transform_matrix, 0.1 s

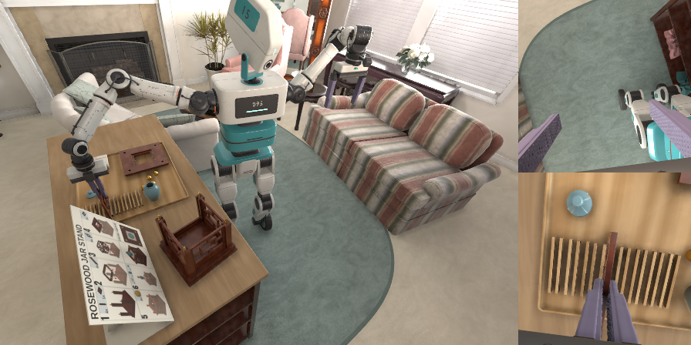R 167 -716 900, 0 0 -100, -15 99 0, 7. L 298 324 1267, 0 0 -100, 0 -100 0, 128. Base. Camera 1061 -381 1716, -68 31 -67, 36 93 6
right matrix: -0.988 -0.152 -0.001 0.167 -0.152 0.988 -0.001 -0.716 0.002 0.000 -1.000 0.900; gripper: 0.007
left matrix: 1.000 0.000 0.000 0.298 0.000 -1.000 0.000 0.324 0.000 0.000 -1.000 1.267; gripper: 0.128
base: 0.000 0.000 0.000

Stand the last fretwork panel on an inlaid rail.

right matrix: -0.982 -0.191 -0.001 0.172 -0.191 0.982 -0.001 -0.710 0.002 0.000 -1.000 0.928; gripper: 0.000
